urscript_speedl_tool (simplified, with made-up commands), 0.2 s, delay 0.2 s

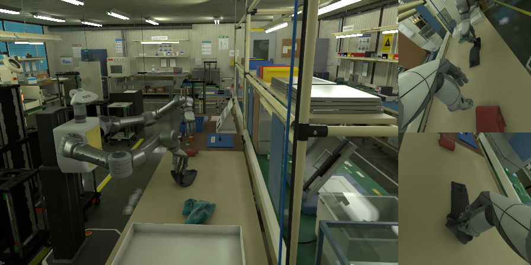R -128 679 1606, -10 98 -15, 66 18 73, 1, tips 17 39 135, 26 54 136, 7 58 136, -11 52 132. L -80 568 2035, 0 100 0, -27 0 96, 43, tips 14 -21 134, 25 -81 136, 7 -81 135, -11 -81 132. Base. Camera 1560, 0 27 96, 100 1 0

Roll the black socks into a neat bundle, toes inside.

right: speedl(in_tool([0.007, 0.082, -0.028, 0.48, -0.13, -0.51]), a=5)
right: rq_move(255)
right: set_thumb([0.000, 0.000, 0.000])
right: set_index([0.000, 0.000, 0.000])
right: set_middle([0.000, 0.000, 0.000])
right: set_ring([0.000, 0.000, 0.000])
left: speedl(in_tool([0.000, 0.000, 0.000, 0.00, 0.00, 0.00]), a=5)
left: rq_move(147)
left: set_thumb([0.000, 0.000, 0.000])
left: set_index([0.000, 0.000, 0.000])
left: set_middle([0.000, 0.000, 0.000])
left: set_ring([0.000, 0.000, 0.000])
set_base([0.000, 0.000, 0.00])
